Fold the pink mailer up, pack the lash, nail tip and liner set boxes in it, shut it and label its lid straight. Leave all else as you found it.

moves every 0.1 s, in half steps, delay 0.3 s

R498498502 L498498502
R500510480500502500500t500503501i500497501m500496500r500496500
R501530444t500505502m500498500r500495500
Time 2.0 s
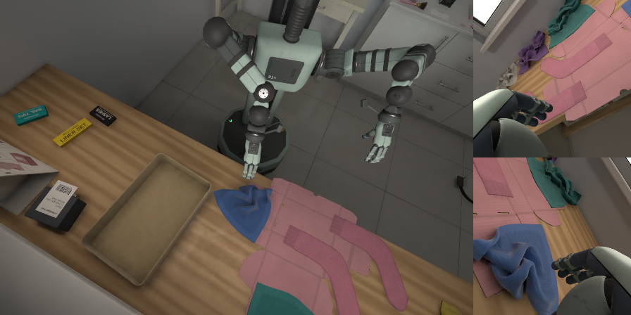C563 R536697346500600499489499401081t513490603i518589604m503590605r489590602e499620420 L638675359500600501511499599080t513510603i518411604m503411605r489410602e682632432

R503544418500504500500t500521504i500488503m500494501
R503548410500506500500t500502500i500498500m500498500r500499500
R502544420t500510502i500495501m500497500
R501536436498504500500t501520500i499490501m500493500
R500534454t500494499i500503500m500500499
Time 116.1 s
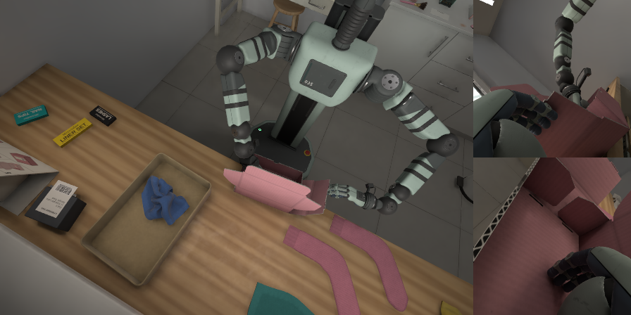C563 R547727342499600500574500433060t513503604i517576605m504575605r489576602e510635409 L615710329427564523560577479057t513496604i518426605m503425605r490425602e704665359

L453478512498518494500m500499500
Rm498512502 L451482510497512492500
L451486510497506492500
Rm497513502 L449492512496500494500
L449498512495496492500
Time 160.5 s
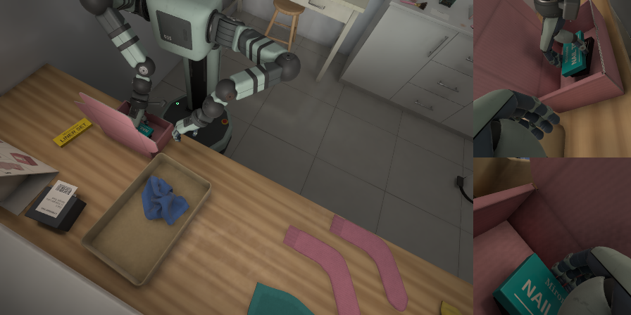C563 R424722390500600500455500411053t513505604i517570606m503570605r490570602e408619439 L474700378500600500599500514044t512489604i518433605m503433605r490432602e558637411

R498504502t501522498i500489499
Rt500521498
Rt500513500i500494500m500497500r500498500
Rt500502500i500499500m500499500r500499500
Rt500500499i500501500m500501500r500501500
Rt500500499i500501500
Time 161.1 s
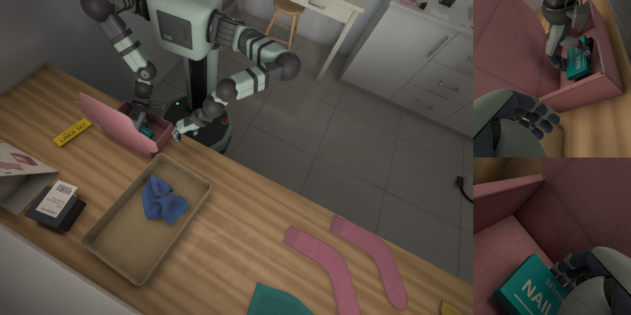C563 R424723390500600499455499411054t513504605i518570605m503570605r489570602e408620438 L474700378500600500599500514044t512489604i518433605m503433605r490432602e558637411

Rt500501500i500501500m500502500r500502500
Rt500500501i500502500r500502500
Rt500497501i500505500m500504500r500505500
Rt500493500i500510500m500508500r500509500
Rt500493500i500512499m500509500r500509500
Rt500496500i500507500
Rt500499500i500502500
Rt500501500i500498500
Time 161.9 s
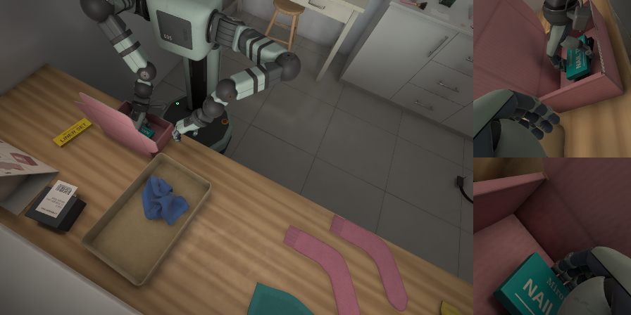C563 R424724390500600500455500411067t513499604i518578605m503577605r489578602e408620438 L474700378500600500599500514044t512489604i518433605m503433605r490432602e558637411

R500492502i500498500
R500478502
R498460502
R498446502
R498436502
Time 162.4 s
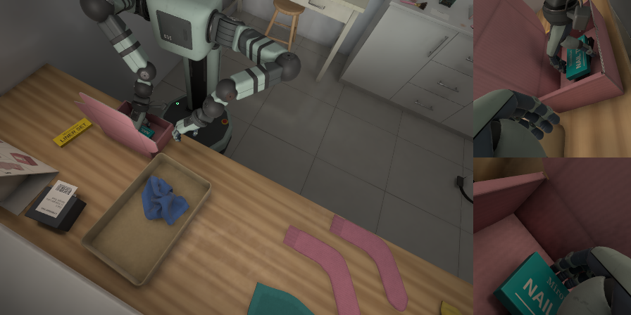C563 R424723390500600500455500411072t513497604i518582605m503582605r489582602e408618439 L474700378500600500599500514044t512489604i518433605m503433605r490432602e558637411

R500428502
R500436502
R500464504
hold
hold
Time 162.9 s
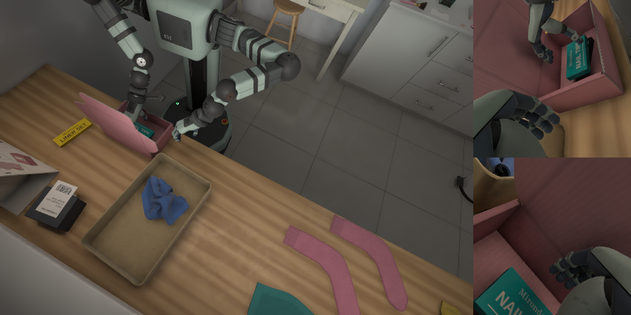C563 R424707390500600500455500411073t513497604i518582605m503582605r489582602e406607446 L474700378500600500599500514044t512489604i518433605m503433605r490432602e558637411

hold
hold
hold
R498500504
hold
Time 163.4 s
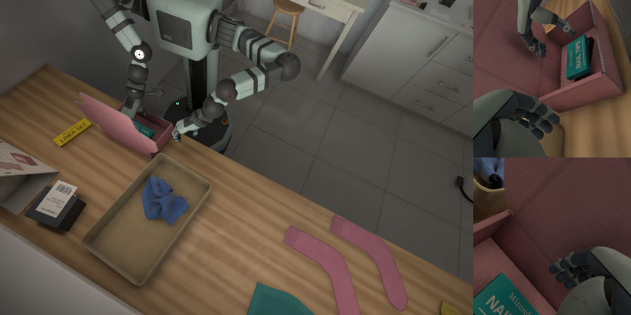C563 R424705390500600500455500411073t513497604i518582605m503582605r489582602e406606447 L474700378500600500599500514044t512489604i518433605m503433605r490432602e558637411

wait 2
R466498517500486500500t500501500i500498500m500499500r500498500
R431496535500470500500t500508501i500495501m500497500
R414494543500464500500t500502500i500498500m500498500
R416494543498464500500e383496557
R420496542498464498500
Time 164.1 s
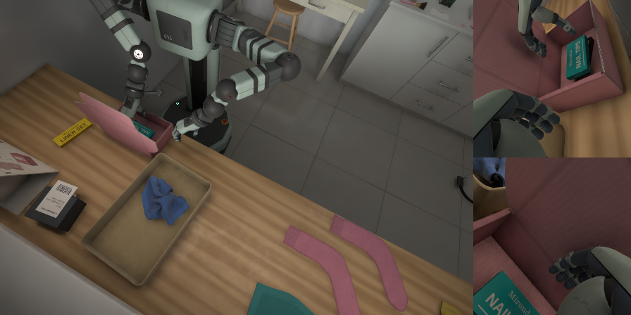C563 R419705392500600500461500408071t513497604i518581605m503581605r489581602e397604451 L475700378500600500599500514044t512489604i518433605m503433605r490432602e558637411

R421496540500464500500
R421494540500464500500
R420494542500464500500
R418496542500464500500
R419496540500464500500
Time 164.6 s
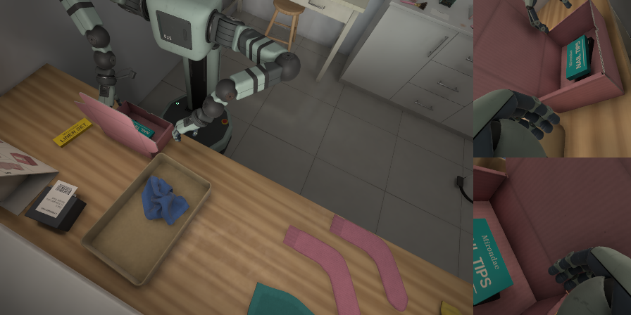C563 R397704403500600500494500400068t513499604i518579605m503580605r489580602e367606470 L474700378500600500599500514044t512489604i518433605m503433605r490432602e558638411

R421494540500464500500
R423494538500464502500e458536575
R425496528500464502500e472532552
R431498514500464500500
R443496491500464500500
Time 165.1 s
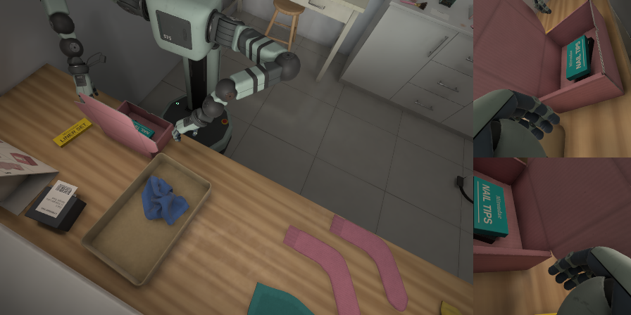C563 R376703414500600500527500404068t513499604i518579605m503580605r489580602e350614494 L474700378500600500599500514044t512489604i518433605m503433605r490432602e558638411

R452496468500464500500
R464498445500464502500
R474500430500464502500
R478508424500466500500
R482518426500468500500
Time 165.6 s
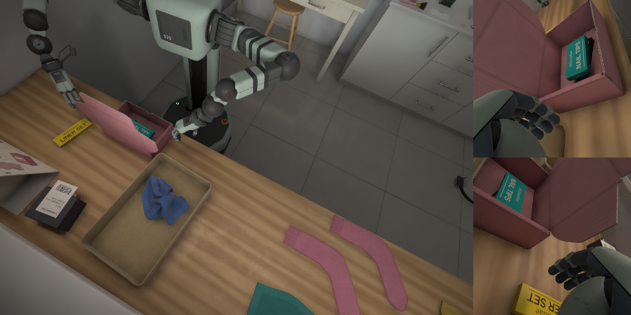C563 R360702412500600500557500418068t513499604i518579605m503580605r489580602e349618489 L474700378500600500599500514044t512489604i518433605m503433605r490432602e558638411

R485542441500474500500
R491562459498482500500
R496546480498492500500
R498516496
hold
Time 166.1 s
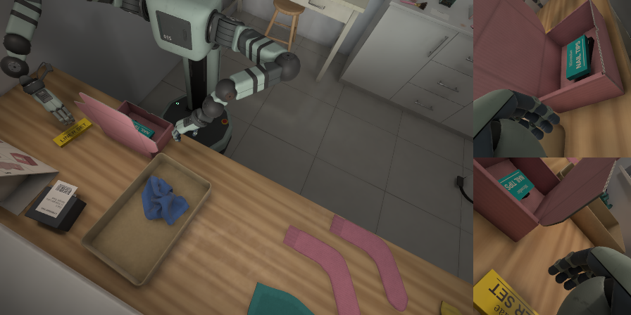C563 R354709393500600501578500437068t513499604i518579605m503580605r489580602e353630466 L474700378500600500599500514044t512489604i518433605m503433605r490432602e558638411

hold
hold
hold
R500528504
R502556506
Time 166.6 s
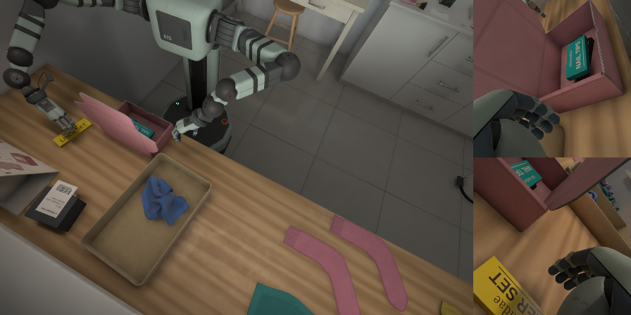C563 R354713392500600500579500439068t513499604i518579605m503580605r489580602e353632465 L474700378500600500599500514044t512489604i518433605m503433605r490432602e558638411

R502558504
R500544502
R500536502
R502530504
R502518502
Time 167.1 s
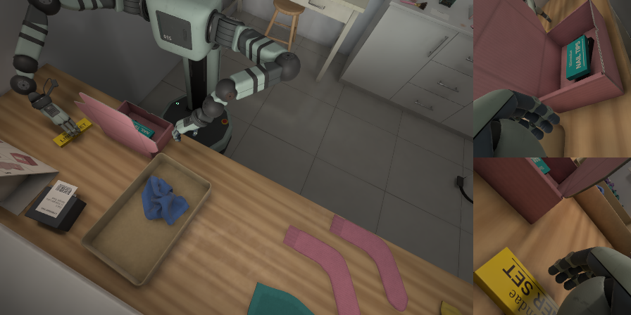C563 R354723392500600500579500439068t513499604i518579605m503580605r489580602e353639463 L474700378500600500599500514044t512489604i518433605m503433605r490432602e558638411

hold
hold
Rt500502500i500497500m500498501r500498500
Rt500505500i500494500m500494501r500495500
Rt500509500i500491500m500491500r500491500
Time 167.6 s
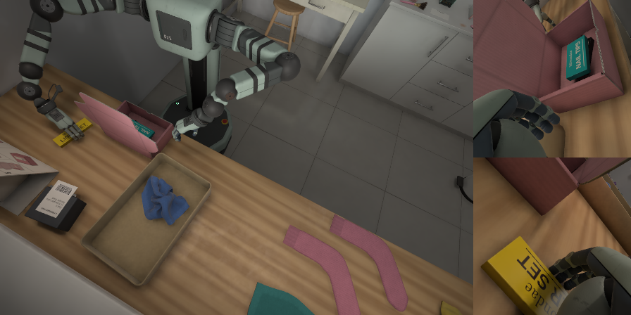C563 R354728392500600499579499439068t513499604i518579605m503579605r489580602e353642462 L474700378500600500599500514044t512489604i518433605m503433605r490432602e558638411

Rt500511500i500489500m500488500r500489500
Rt500511500i500494500m500489500r500495500
Rt500505500i500495500m500496500r500495500
Rt500505500i500497500m500497500r500496500
Rt500504500
Rt500501500
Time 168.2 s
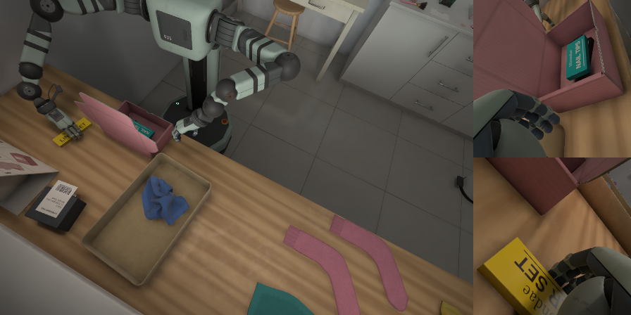C563 R354728392500600499579500439048t513508604i518568605m504568605r489569602e353642462 L474700378500600500599500514044t512489604i518433605m503433605r490432602e558638411

Rt501517498i500491499m500496499r500498500
R500504506t502534491i500482496m500491498r500496499
Rt504547483i499475493m500487497r500493499
R500500504t504542485i499477494m500488497
R500486504t503537488m500487497r501494499
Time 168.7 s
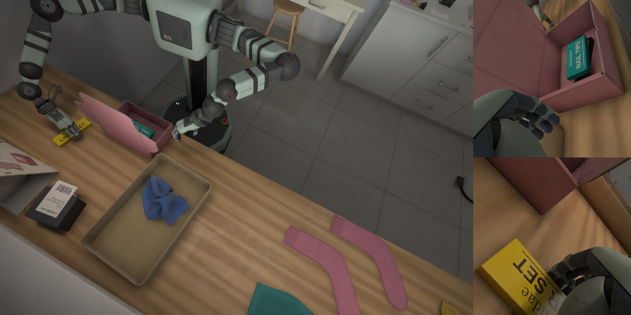C563 R354728392500600500579500439043t513510604i518565605m504566605r489566602e353642462 L474700378500600500599500514044t512489604i518433605m503433605r490432602e558638411

R500466504t502530492i500482496m500490498r501496500
R500438502t500521496i501487498m501493499r501497500
R502418502t498515498i501490499m501495499r500498500
R502408502t498511499i501492500m501496500
R502410502t498509499i500494500m500497500r500498500
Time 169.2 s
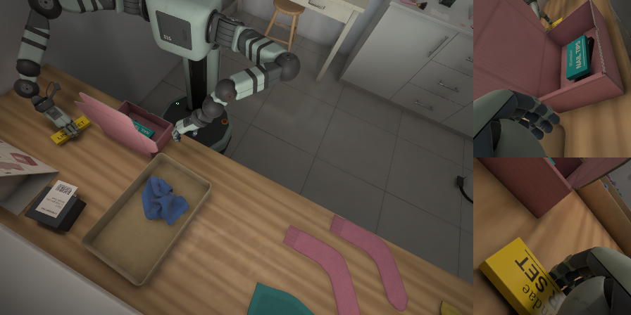C563 R354722392500600500579500439042t514511604i517565605m503565605r489565602e353637463 L474700378500600500599500514044t512489604i518433605m503433605r490432602e558638411

R500442502t499508500i500496500r500499500
R500480502t499507499i500497499m500498499
Rt500511499i500495499m500497499
Rt500516498i500492499m500496499r500498499
R502498502t501524496i500488498m500494499r500497499
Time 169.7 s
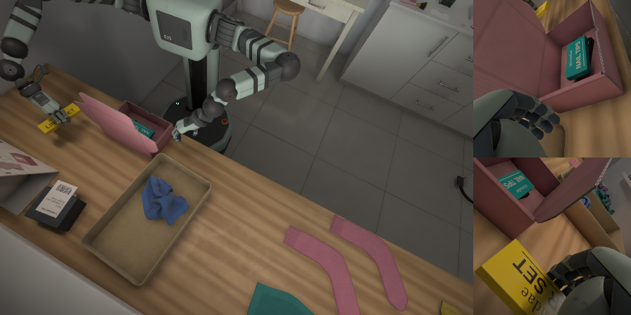C563 R354705392500600500579500439044t512509605i518565606m503565605r489566602e354627467 L474700378500600500599500514044t512489604i518433605m503433605r490432602e558638411

Rt501528494i499486497m500492498r500496499
R502496502t501526495
R504496502t501523496i499488498m500493499
Rt501520497i500489498m500494499r501497500
Rt500518497i500491498m500495499
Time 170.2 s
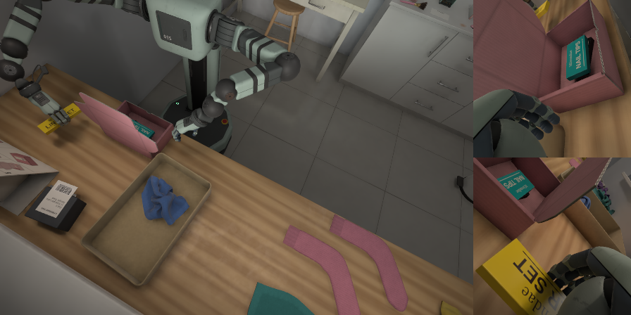C563 R354705392500600500579500439042t513510604i517565605m503565605r489565602e354627467 L474700378500600500599500514044t512489604i518433605m503433605r490432602e558638411

Rt500515498i500492499m500496499r501498500
Rt500513498i500493499r500498500
R504496520500508500500t500512498i500494499e490492521
R514494555500524500500t500513498i500493499e479470562
R521490582500534500500t500517498i500491499e474460592
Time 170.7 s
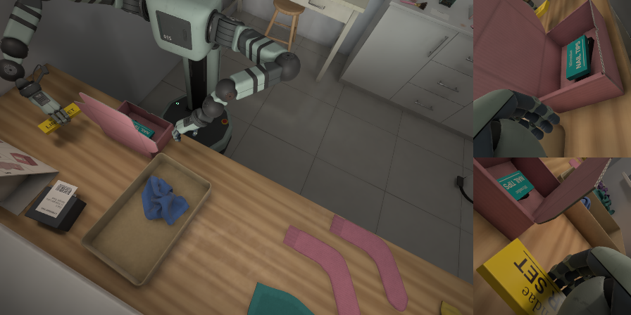C563 R354705392500600500579500439043t513510604i517565605m503565605r490565602e354627467 L474700378500600500599500514044t512489604i518433605m503433605r490432602e558638411

R525488592500536500500t500521497i500489499m501494499r500497499
R529490583500536500500t501522497
R537494565500536500500i500489498
R545496544502536500500t500519497i500490498
R554496522502536500500t500516498i500491498m500495499r500498500
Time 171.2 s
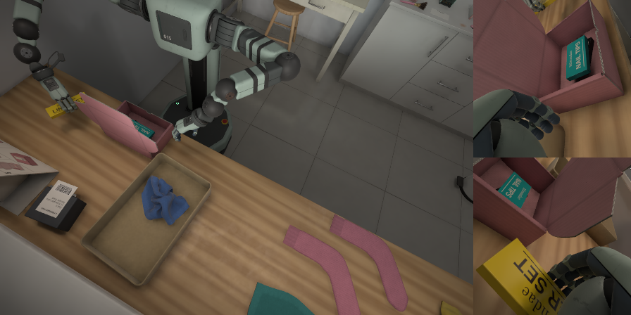C563 R360703411500600499559499419043t513510604i518565606m504565605r489565602e348618490 L474699378500600500599500514044t512489604i518433605m503433605r490432602e558638411

R566496501502536500500t500514499i499492499
R576496480500536500500i499493499m500496499
R583498469500536500500
R583500465500536500500t500517498i500491499m500495499
R583500465500536500500t500520497i500490499
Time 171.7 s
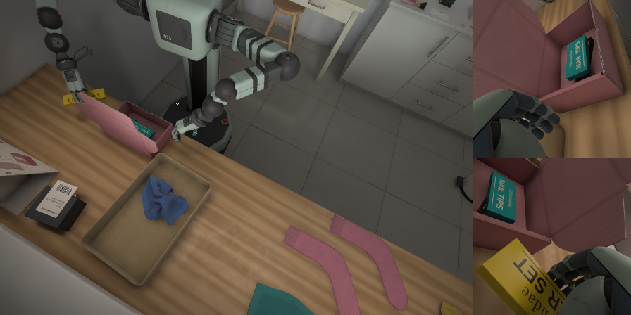C563 R375702415500600500528500404043t513509605i517565605m504565605r489565602e351613493 L474700378500600500599500514044t512489604i518433605m503433605r490432602e558638411

R585498465500536500500t500521496i500489498m500494498r501497500e576470404
R583498465500538500500t500520497
R583500465500538500500t500518497i500490498
R583500465500538500500t500517498i500491499m500495499
R581498464500538500500t500516498i500492499
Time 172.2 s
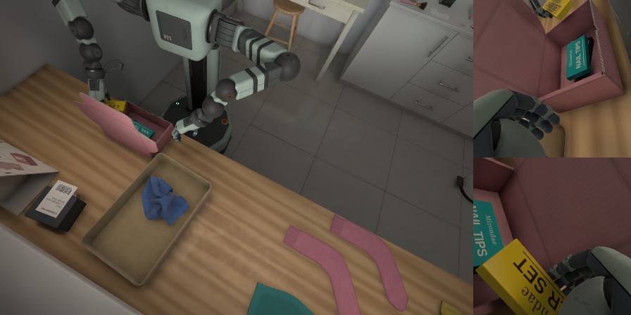C563 R397702404499600500495500400043t513510605i517565605m503565605r490565602e369604469 L474700378500600500599500514044t512489604i518433605m503433605r490432602e558638411

R579500466498536500500
R575504468498534500500
R558522473500528500500
R534546481500518500500
R511562489498508498500
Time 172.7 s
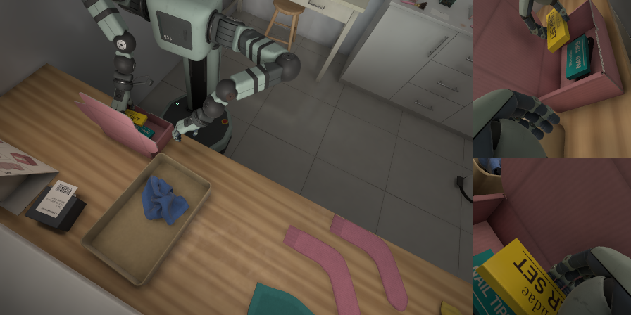C563 R419703394499600500463500407043t513510605i518565605m503565605r490565602e400603451 L474700378500600500599500514044t512489604i518433605m503433605r490432602e558638411

R498562496
R496552500
R500538502
R500522502
hold
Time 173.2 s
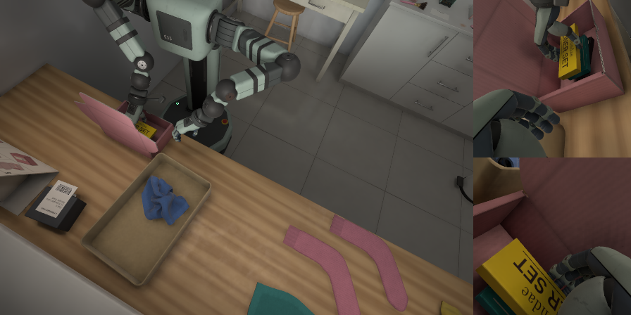C563 R423717391500600500455500411043t513510605i518565605m503565605r490565602e408614442 L474700378500600500599500514044t512489604i518433605m503433605r490432602e557638411

hold
hold
R500504502502500500500t501513498i500494499m500496499r500498500
R500504504t500504500i500498500m500499500r500499500
Rt500499500i500501500m500501500r500501500
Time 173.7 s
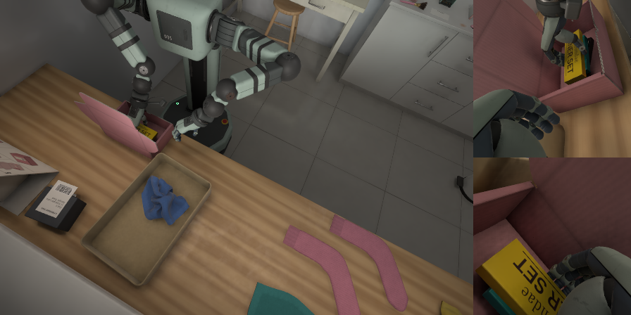C563 R423719391500600499455499411043t513509605i518565605m503565605r490565602e409616441 L474700378500600500599500514044t512489604i518433605m503433605r490432602e558638411

hold
Ri500502500m500502500r500502500
Rt500500499
Rt500498500i500504500m500504500r500504500
Rt500494500i500510500m500509500r500508500
Rt500492500i500514500m500513500r500510500
Rt500496500i500515500m500513500
